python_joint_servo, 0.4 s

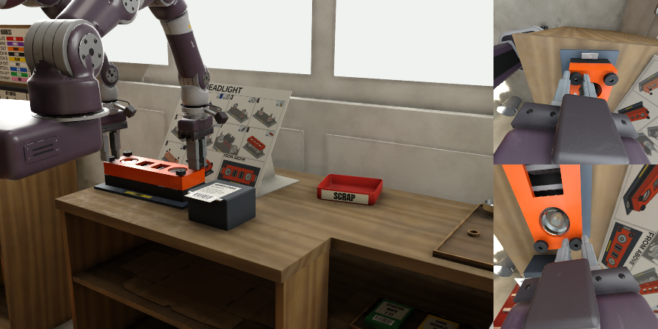R joints -1 56 10 83 0 30 -86, 522 -182 92, 0 0 -100, 100 -6 0, 23. L joints -14 49 21 79 0 30 85, 500 79 94, 0 0 -100, 94 -33 0, 24. Torso joints 848. Base. Camera -673 -852 470, 88 39 -27, 40 -92 -1
right.servo_j([-0.017, 0.978, 0.175, 1.455, 0.005, 0.529, -1.497])
right.gripper.move(0.023)
left.servo_j([-0.245, 0.862, 0.369, 1.379, -0.007, 0.525, 1.486])
left.gripper.move(0.024)
torso.move(0.848)
base.move(0.000, 0.000, 0.000)

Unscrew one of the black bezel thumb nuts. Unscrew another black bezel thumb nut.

right.servo_j([-0.018, 0.969, 0.190, 1.449, -0.005, 0.526, -2.380])
right.gripper.move(0.000)
left.servo_j([-0.243, 0.853, 0.380, 1.380, -0.003, 0.522, 2.381])
left.gripper.move(0.000)
